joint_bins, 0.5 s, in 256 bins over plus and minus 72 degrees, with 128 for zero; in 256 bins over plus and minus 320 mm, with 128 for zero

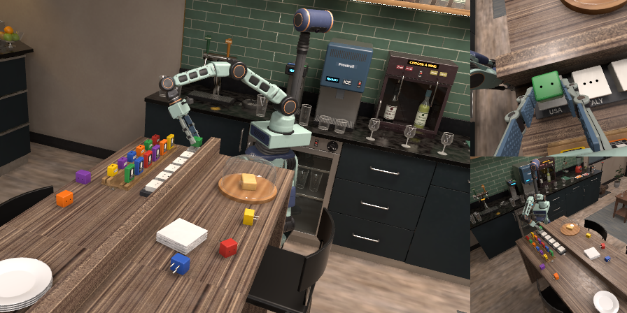R joints 94 55 1 53 21 98 -142, 95 -543 95, 39 40 -83, 73 -69 1, 47. Torso joints 451. Base. Camera 1878 -1364 842, -79 47 -39, 46 88 12

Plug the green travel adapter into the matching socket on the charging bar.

128 129 128 126 128 129 128 69 128 128 128 128
